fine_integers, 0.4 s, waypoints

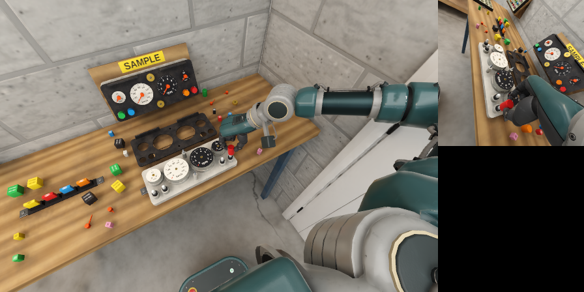R 415 -218 91, 1 1 -100, 59 81 1, 8, tips 16 30 124, 16 62 125, 7 45 63, -11 43 56, -22 42 51. Base. Camera 117 -36 599, 52 -24 -82, -43 -90 0
41494,-21820,9100,9783,29802,185,783,1560,3028,12376,1574,6154,12531,691,4467,6315,-1050,4291,5617,-2200,4187,5055,0,0,0

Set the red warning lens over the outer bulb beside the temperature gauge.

41314,-21734,7700,9842,29531,1205,0,1595,4127,12065,1750,4951,12150,689,4472,6312,-1072,4317,5613,-2118,4061,5161,-1,-2,-7
